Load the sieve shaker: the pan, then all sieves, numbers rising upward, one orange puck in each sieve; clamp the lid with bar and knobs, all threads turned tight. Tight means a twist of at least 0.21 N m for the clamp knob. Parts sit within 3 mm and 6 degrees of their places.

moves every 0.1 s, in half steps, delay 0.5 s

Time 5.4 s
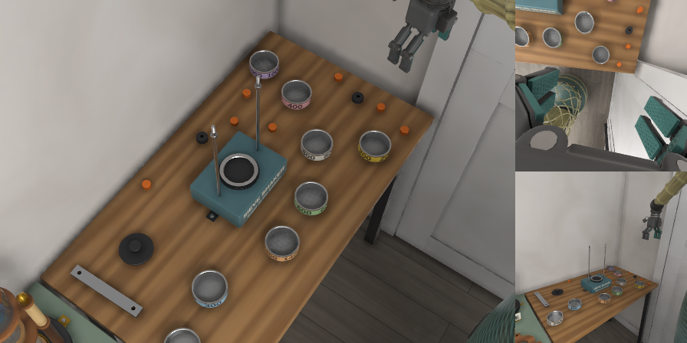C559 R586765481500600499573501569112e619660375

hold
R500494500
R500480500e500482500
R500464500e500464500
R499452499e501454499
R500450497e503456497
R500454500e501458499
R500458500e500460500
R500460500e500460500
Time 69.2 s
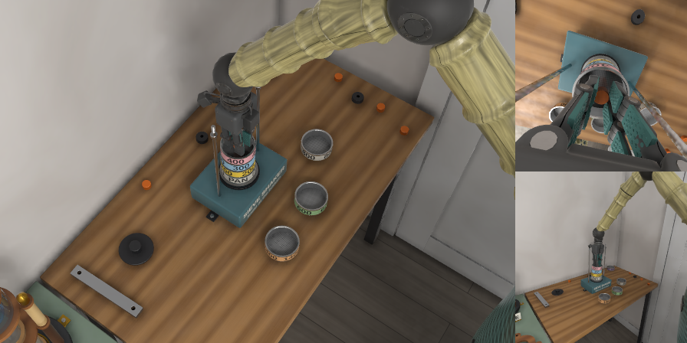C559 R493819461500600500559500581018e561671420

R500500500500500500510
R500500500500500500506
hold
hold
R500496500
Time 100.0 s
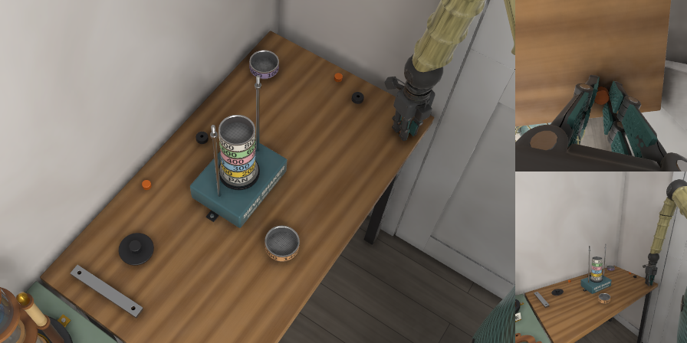C559 R599860498500600500587500550018e610685473

R439438467500498500500
R429434463500494500500
R425432461500490500500
R425434461499488501500
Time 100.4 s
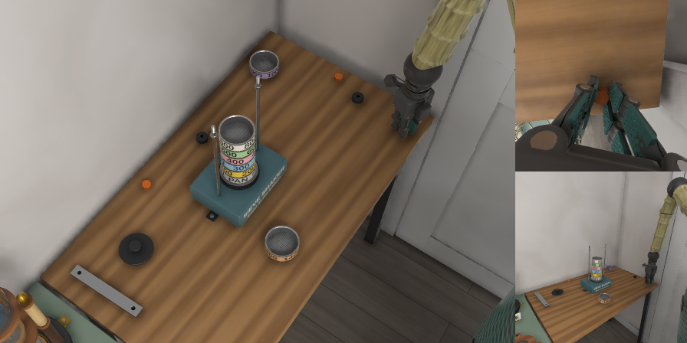C559 R596855496500600500587500550018e608680468

R425436461499486501500
R425436461500484500500
R423436460500484500500
R422436461499486501500
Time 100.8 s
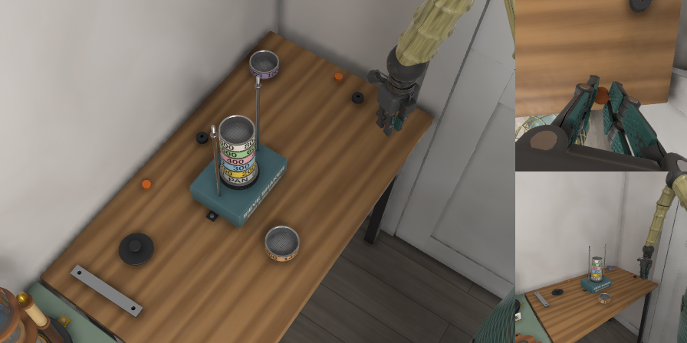C559 R584842490500600500585499553018e603672458

R423436462499486501500
R423440462499484501500
R420440462500484500500e497476453
R419440461500486500500e497478456
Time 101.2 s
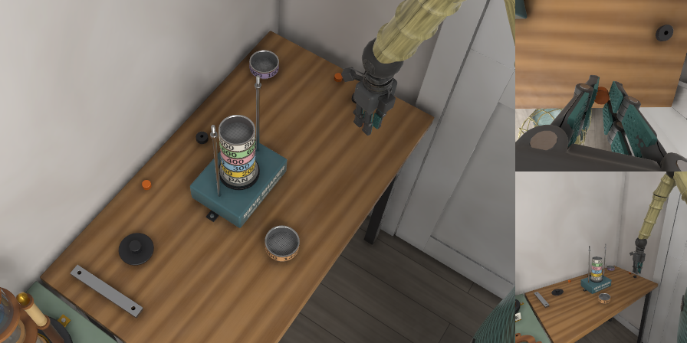C559 R565827480501600501578499563018e596659439

R422440461499486501500e494482456
R420442462499486501500e493486460
R416446464500486500500
R410450466500488500500
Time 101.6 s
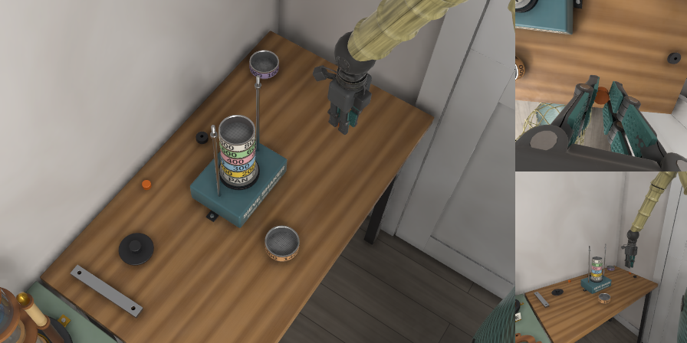C559 R549813472500600500570499571018e594653427

R406460473499492501500
R402470480499496501500
R398484492
R400498499
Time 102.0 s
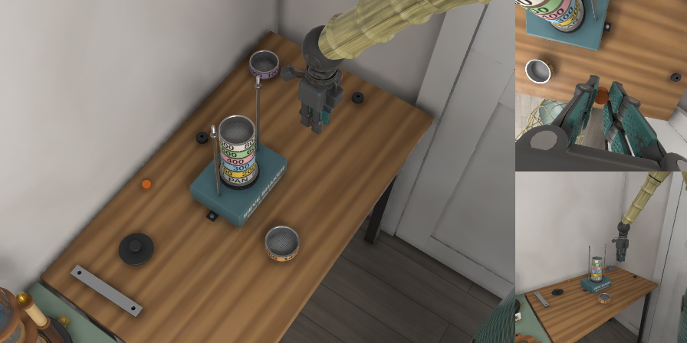C559 R531801464501600501562499578018e592650417

R409512503
R428520508
R453524506
R474526505
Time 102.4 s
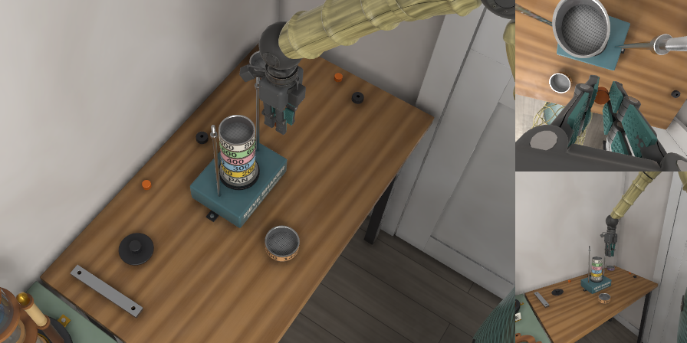C559 R510794459501600500559499581018e583652413

R491532503
R499536501
R500536500
R500530500500498500500
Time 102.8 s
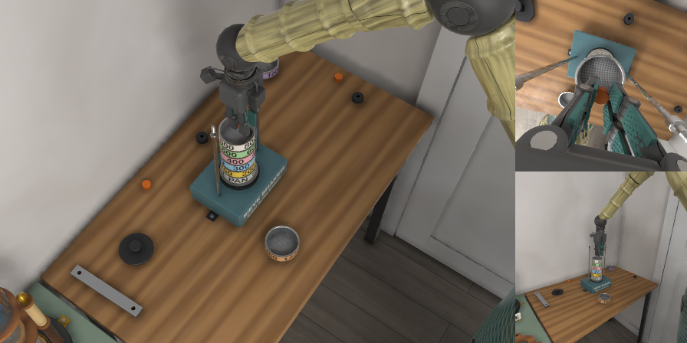C559 R494797460501600500559500581018e571660414

R501516499
hold
hold
R500500500
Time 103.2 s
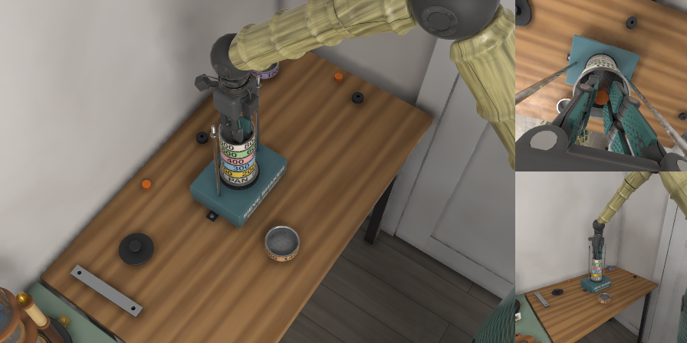C559 R493805460500600500559500581018e567664416

R500500500500500500510
R500500500500500500506
hold
hold
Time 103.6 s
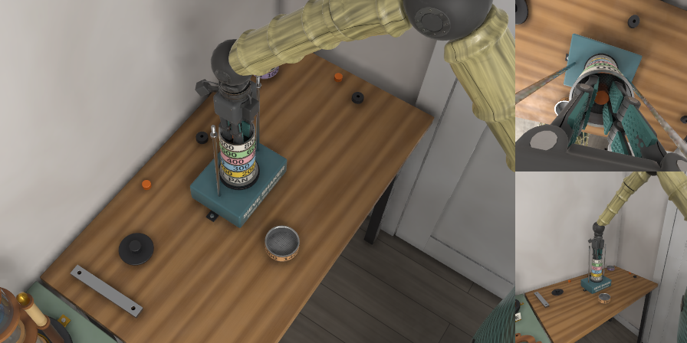C559 R493807460500600500559500581018e567665417

R500496500
R500480500
R500464500
R497458503
